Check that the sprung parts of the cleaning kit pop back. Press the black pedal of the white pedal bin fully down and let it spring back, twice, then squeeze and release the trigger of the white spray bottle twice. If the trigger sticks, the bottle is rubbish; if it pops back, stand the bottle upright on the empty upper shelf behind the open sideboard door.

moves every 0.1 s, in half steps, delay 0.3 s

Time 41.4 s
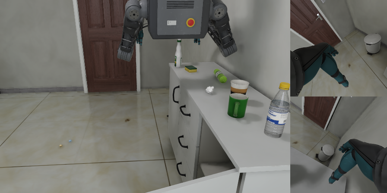C523 R616579731500600500494500600096t515488623i521606624m504606625r487607622e647575634 L492580725499600499506499400096t515512623i521394624m504394625r487393622e467581630

hold
L500504496500504500500
L501512488501508502500
L505524478499516503500
L508538465499526503500
L511546456500534504500
L511552451500538504500
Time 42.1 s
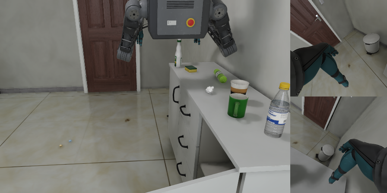C523 R616579731500600500494500600096t515488623i521606624m504606625r487607622e647575634 L492582722498600499500499400096t515512623i521394624m504394625r487393622e466582627

L512554449500538504500
L510554449500538504500
L512552449500538504500
L511554451500538504500
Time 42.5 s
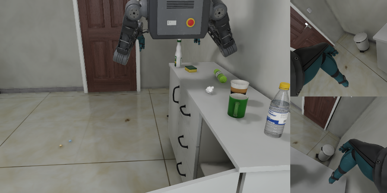C523 R616580731500600500494500600096t515488623i521606624m504606625r487607622e647575634 L494593713495600500475499403096t515512623i521394624m504394625r487393622e460585615

L511554451500538504500
L511554451500538504500
L512554449498538505500
L512554449498538505500
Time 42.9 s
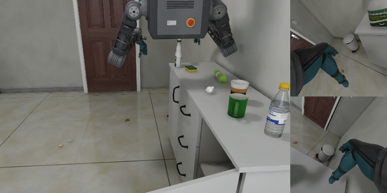C523 R616579731500600500494500600096t515488623i521606624m504606625r487607622e647575634 L497605701491600502446497416096t515512623i521394624m504394625r487393622e453584604

L512554450500538504500
L511554451500538504500
L510554449500538504500
L510554449500538504500
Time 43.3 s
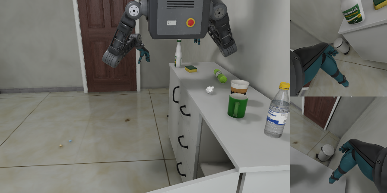C523 R616579731500600500494500600096t515488623i521606624m504606625r487607622e647575634 L499616690488599504425494434096t515512623i521394624m504394625r487393622e446582596

L512554449500538504500
L512552450501538506500
L512550450501538506500e488492488
L513550452498538505500
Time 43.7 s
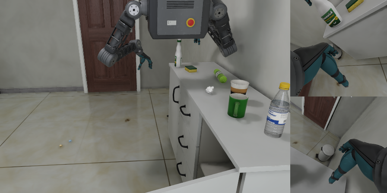C523 R616580731500600500494500600096t515488623i521606624m504606625r487607622e647575634 L501626681487599507412492454096t515512623i521394624m504394625r487393622e441579591

L513548452498538505500
L512544455500538504500
L512542455500538504500
L512544455500538504500
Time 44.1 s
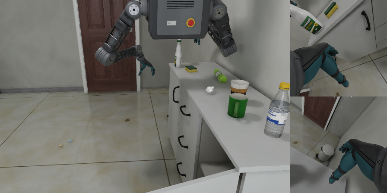C523 R616579731500600500494500600096t515488623i521606624m504606625r487607622e647575634 L504638670485598511402487483096t515512623i521394624m504394625r487393622e438577590

L514544454498538505500
L514544454498538505500
L514542454500540504500
L514542454500540504500
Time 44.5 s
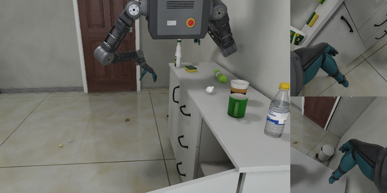C523 R616579731500600500494500600096t515488623i521606624m504606625r487607622e647575634 L507647660485598515402484511096t515512623i521394624m504394625r487393622e437576590

L512544455500538504500
L514544454500538504500
L513544452498538505500e516510501
L514542454498538505500
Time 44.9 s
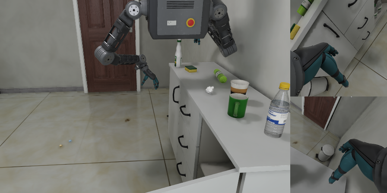C523 R616579731500600500494500600096t515488623i521606624m504606625r487607622e647575634 L509656651487597518409481537096t515512623i521394624m504394625r487393622e437577592

L514544454500538504500
L512544455500538504500
L512544453500538504500
L513542452500538504500
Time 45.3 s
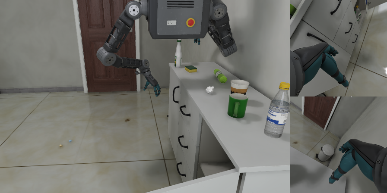C523 R616580731500600500494500600096t515488623i521606624m504606625r487607622e647575634 L512664642489597521422478558096t515512623i521394624m504394625r487393622e441579593

L514542454500538504500
L514542454498538505500
L512544455498538505500
L514544454500538504500
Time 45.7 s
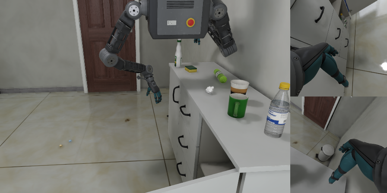C523 R616580731500600500494500600096t515488623i521606624m504606625r487607622e647575634 L515674631492597524444476580096t515512623i521394624m504394625r487393622e444581594

L512544455500538504500
L514542454500538504500
L512542455500536504500
L511540457500536504500
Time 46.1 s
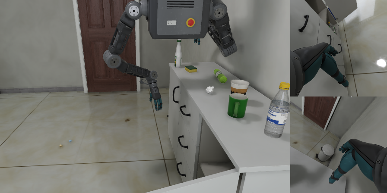C523 R616580731500600500494500600096t515488623i521606624m504606625r487607622e647575634 L517682623495597525466475591096t515512623i521394624m504394625r487393622e450584596

L510532465500530504500
L507522477499520503500
L503512488499510503500
hold
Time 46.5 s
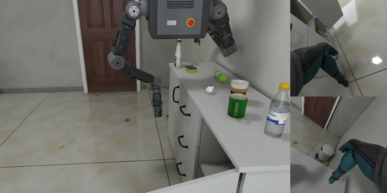C523 R616580731500600500494500600096t515488623i521606624m504606625r487607622e647575634 L519690614498597525490475596096t515512623i521394624m504394625r487393622e456586597

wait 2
B501500501
B503500504
L500500500 B506500508
B509500512
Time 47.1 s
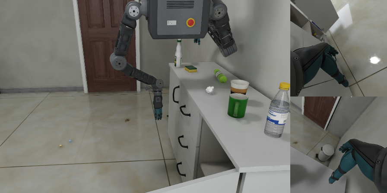C523 R616580731500600500494500600096t515488623i521606624m504606625r487607622e647575634 L520692613498597525495475597096t515512623i521394624m504394625r487393622e457587598

B513500516
B516500520
B520499524
B523499528
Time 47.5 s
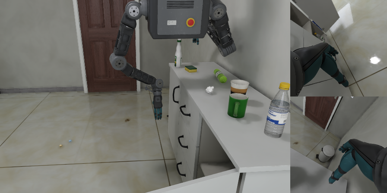C523 R612580735500600500492500600096t515488623i521606624m504606625r487607622e645575641 L519692615498597525492475597096t515512623i521394624m504394625r487393622e457587598

B527498532
B530497535
B534496539
B538495542
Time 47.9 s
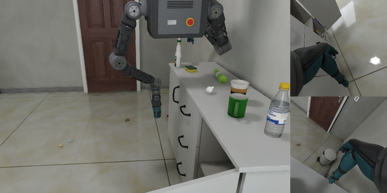C523 R598580750500600500483500599096t515488623i521606624m504606625r487607622e640575657 L516692622496597524484475596096t515512623i521394624m504394625r487393622e456587600

B542494546
B545491548
B548488551
B552486554
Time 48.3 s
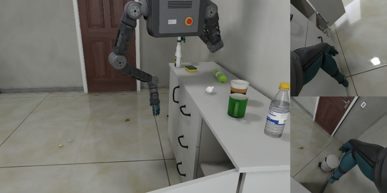C523 R582580768501600500473500596096t515488623i521606624m504606625r487607622e632575684 L513692632493597524474475593096t515512623i521394624m504394625r487393622e455587605

B555484557
B557480559
B559476560
B562472562
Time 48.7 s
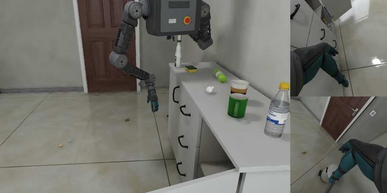C523 R557580793501600500459501591096t515488623i521606624m504606625r487607622e619575718 L510692648490597523461475589096t515512623i521394624m504394625r487393622e457587613

B563468564
B563464566
B563460567
B563456568
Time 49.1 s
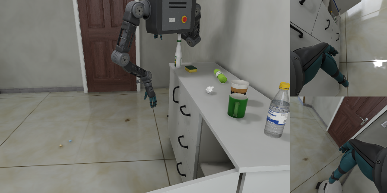C523 R527580819501600500444501583096t515488623i521606624m504606625r487607622e601575757 L506692668486597520446475580096t515512623i521394624m504394625r487393622e461587625

B562452568
B560448569
B557445569
B554443569
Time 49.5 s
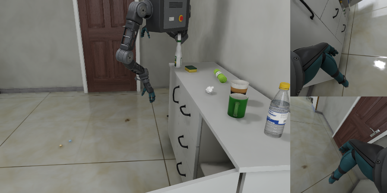C523 R494580844501600500429501570096t515488623i521606624m504606625r487607622e580575799 L503692692482597517431475568096t515512623i521394624m504394625r487393622e468587641

B551441568
B548439568
B544438567
B539438566
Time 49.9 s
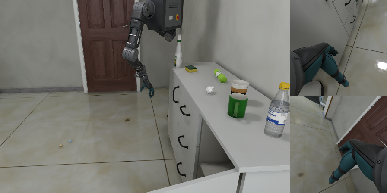C523 R459580867501600500415501553096t515488623i521606624m504606625r487607622e557575837 L501692721479597513418475551096t515512623i521394624m504394625r487393622e478587661

B535438565
B531439564
B527440562
B522442559
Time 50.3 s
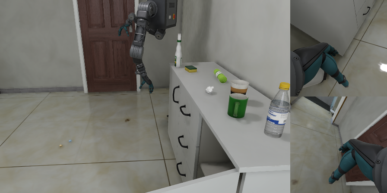C523 R435579879501600500407500537096t515488623i521606624m504606625r487607622e534575869 L501692742477597509410475537096t515512623i521394624m504394625r487393622e490587681

B519444557
B516447555
B512450552
B509453549
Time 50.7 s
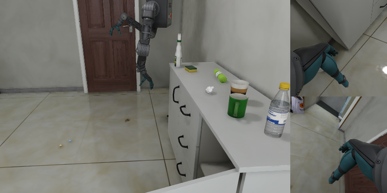C523 R414579886501600500402500520096t515488623i521606624m504606625r487607622e513575893 L503692763476597505405475520096t515512623i521394624m504394625r487393622e503587701

B508456547
B506460544
B503464540
B502468536
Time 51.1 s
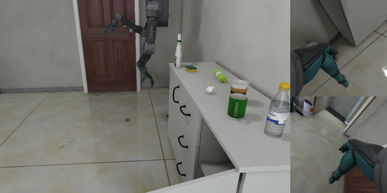C523 R397580887501600500400501504096t515488623i521606624m504606625r487607622e497575909 L506692781475597501403475504096t515512623i521394624m504394625r487393622e514587717

B501472533
B500475530
B500479526
B500482522
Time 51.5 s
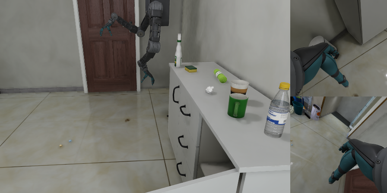C523 R388580886500600500400500493096t515488623i521606624m504606625r487607622e485575918 L508692792475597498403475494096t515512623i521394624m504394625r487393622e523587729

B499486518
B499489514
B499493509
B500496505
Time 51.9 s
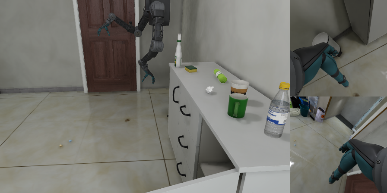C523 R384579884500600500401500487096t515488623i521606624m504606625r487607622e478575923 L509692797475597496404475488096t515512623i521394624m504394625r487393622e529587737

B500498503
B500500507
B500500514
B500500523
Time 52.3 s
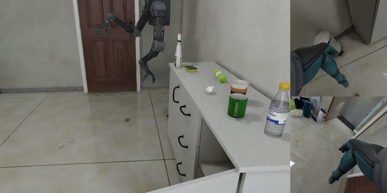C523 R382580883500600500401500485096t515488623i521606624m504606625r487607622e476575924 L509692799475597496404475485096t515512623i521394624m504394625r487393622e531587739

B500500532
B500500541
B500500549
B500500556
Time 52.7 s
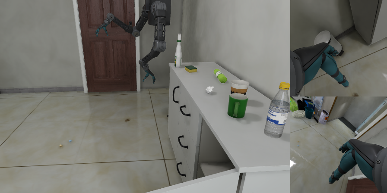C523 R380579876500600500402500480096t515488623i521606624m504606625r487607622e470575920 L511692798476597495405475481096t515512623i521394624m504394625r487393622e536587739

B500500562
B500500568
B500500573
B500500577
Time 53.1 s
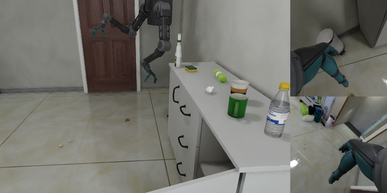C523 R375579853500600501406500466096t515488623i521606624m504606625r487607622e457575909 L516692795477597491409475467096t515512623i521394624m504394625r487393622e550587740

B500500581
B500500584
B500500586
B500500586
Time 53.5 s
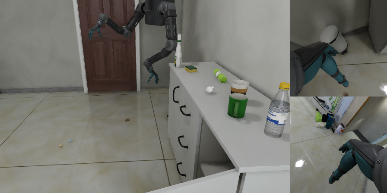C523 R374580819500600501415500447096t515488623i521606624m504606625r487607622e442575891 L523692792479597486418475449096t515512623i521394624m504394625r487393622e570587746

B500500586
B500500585
B500500583
B500500580
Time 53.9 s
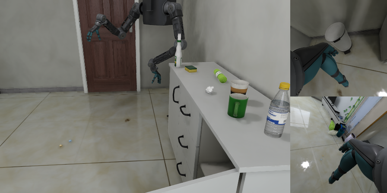C523 R381579780500600501431501427096t515488623i521606624m504606625r487607622e429575866 L533692791483597482433475430096t515512623i521394624m504394625r487393622e589587758

B500500577
B500500572
B500500566
B500500560
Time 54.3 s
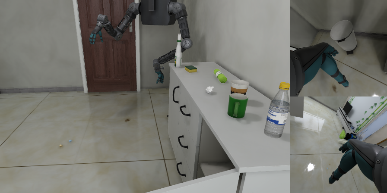C523 R397580745500600501450501413096t515488623i521606624m504606625r487607622e424575841 L542692792488597478452475416096t515512623i521394624m504394625r487393622e604587773

B500500554
B500500546
B500500538
B500500529
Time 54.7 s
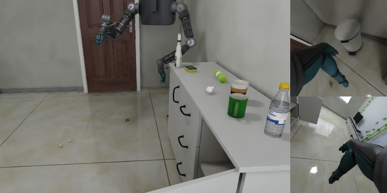C523 R418580720500600501469501405096t515488623i521606624m504606625r487607622e424575821 L550692795493597476470475408096t515512623i521394624m504394625r487393622e613587787

B500500521
B500500512
hold
hold
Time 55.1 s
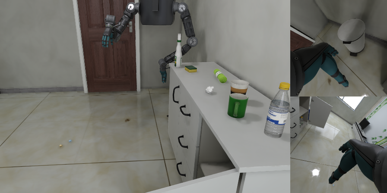C523 R427580710500600501477500403096t515488623i521606624m504606625r487607622e425575812 L553692797495597476478475406096t515512623i521394624m504394625r487393622e617587794

hold
hold
hold
hold
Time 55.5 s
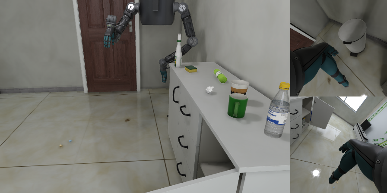C523 R429580709500600500479500402096t515488623i521606624m504606625r487607622e425575811 L553692797495597476479475405096t515512623i521394624m504394625r487393622e617587795

R500506500 L500506500
R500512500e500512500 L500512500e500512500
R500520500e499522498 L500520500e502522499
R500526500e499530498 L500526500e502530499
R500530500e499534498 L500532500e502534499
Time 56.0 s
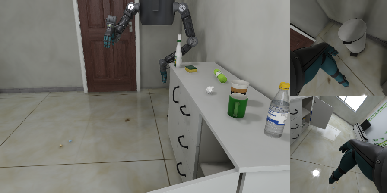C523 R429581709500600500479500402096t515488623i521606624m504606625r487607622e425576811 L553693797495597476479475405096t515512623i521394624m504394625r487393622e617588795

R500538500e500540500 L500538500e500540500
R500546500e501544502 L500546500e498544501
R500552500e502546504 L500552500e496544502
R500556500e502546505 L500554500e494546501
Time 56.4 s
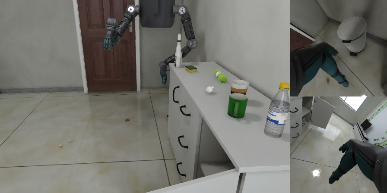C523 R429587709500600500479500402096t515488623i521606624m504606625r487607622e425583811 L553700797495597476479475405096t515512623i521394624m504394625r487393622e617595795

R500548500e501544502 L500548500e498544501
R500544500e500544500 L500544500e500544500
R500542500e500544500 L500542500e502544499
R500544500e500544500 L500544500e502544499
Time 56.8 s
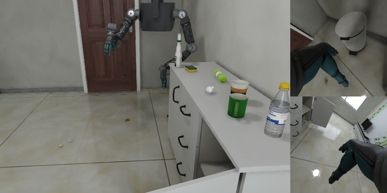C523 R429598709500600500479500402096t515488623i521606624m504606625r487607622e425592812 L553710797495597476479475405096t515512623i521394624m504394625r487393622e616604795

R500544500e500544500 L500544500e500544500
R500544500e500544500 L500544500e500544500
R500542500e500542500 L500542500e502544499
R500544500e500544500 L500544500e500544500
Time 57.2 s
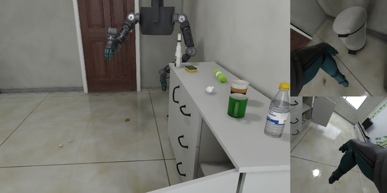C523 R429607709500600500479500402096t515488623i521606624m504606625r487607622e425601812 L553719797495597476479475405096t515512623i521394624m504394625r487393622e616613795

R500542500e500542500 L500542500e503544501
R500544500e500544500 L501544502e500544500
R500542500e500544500 L501544502e500544500
R500542500e500544500 L502542499e502544499
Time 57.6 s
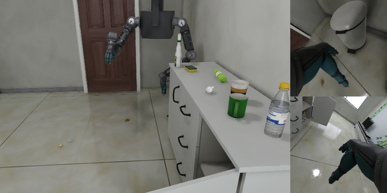C523 R429617709500600500479500402096t515488623i521606624m504606625r487607622e425611812 L553729797495597476479475405096t515512623i521394624m504394625r487393622e616623795

R500544500e500544500 L499544498e500544500
R500544500e500544500 L500544500e500544500
R500544500e500544500 L500542500e500544500
R500544500e500544500 L500544500e500544500
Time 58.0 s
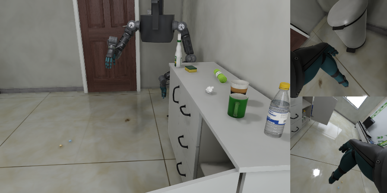C523 R429625709500600500479500402096t515488623i521606624m504606625r487607622e425620812 L553738797495597476479475405096t515512623i521394624m504394625r487393622e616632795

R500544500e500544500 L500544500e500544500
R500546500e500544500 L500546500e498544501
R500542500e500542500 L500542500e500542500
R500540500e500542500 L500540500e500542500
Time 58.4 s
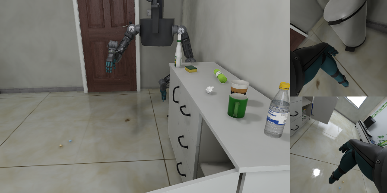C523 R429636709500600500479500402096t515488623i521606624m504606625r487607622e425629812 L553748797495597476479475405096t515512623i521394624m504394625r487393622e616641795

R500542500e500542500 L500542500e500542500
R500542500e500542500 L500542500e500542500
R500542500e500542500 L500542500e500542500
R500542500e500542500 L500542500e500542500
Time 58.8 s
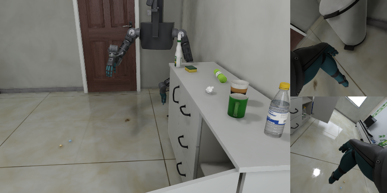C523 R429644709500600500479500402096t515488623i521606624m504606625r487607622e425638812 L553756797495597476479475405096t515512623i521394624m504394625r487393622e616650795

R500542500e500542500 L500544500e500542500
R500542500e500542500 L500542500e500542500
R500540500e499542498 L500540500e502542499
R500542500e500542500 L500542500e502544499
